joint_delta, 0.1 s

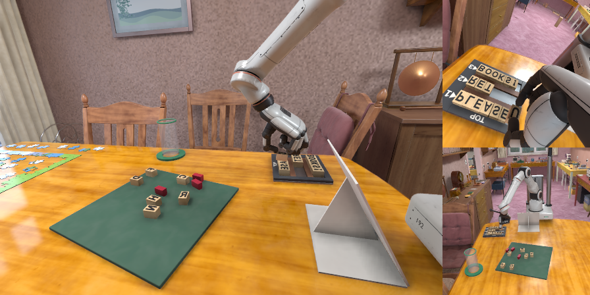R joints 31 33 96 -51 92 138, 434 -356 87, 8 -19 -98, -100 3 -8, 16, tips 24 39 155, 24 90 157, 9 63 93, -14 60 83, -31 58 75. Torso joints 578. Base. Camera 471 361 376, 23 -91 -35, -97 -23 -4

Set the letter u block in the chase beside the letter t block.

R552474556483424489485t501513495i502488494m500501499r500501498l500501499 B500500500
